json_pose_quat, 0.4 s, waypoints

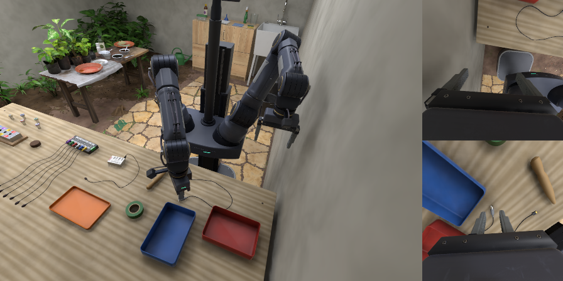R 504 49 858, 0 -1 -100, -75 -67 0, 30. L 291 339 1036, 0 0 -100, 0 -100 0, 110. Camera 894 246 1515, -73 -17 -67, -29 96 7
{"right": {"position": [0.504, 0.049, 0.858], "rotation": [0.003, 0.912, -0.409, 0.001], "gripper": 0.030}, "left": {"position": [0.291, 0.339, 1.036], "rotation": [0.001, 1.000, -0.001, -0.001], "gripper": 0.110}}

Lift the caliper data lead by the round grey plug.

{"right": {"position": [0.506, 0.048, 0.812], "rotation": [-0.001, 0.912, -0.409, 0.001], "gripper": 0.020}, "left": {"rotation": [0.000, 1.000, -0.001, -0.001]}}
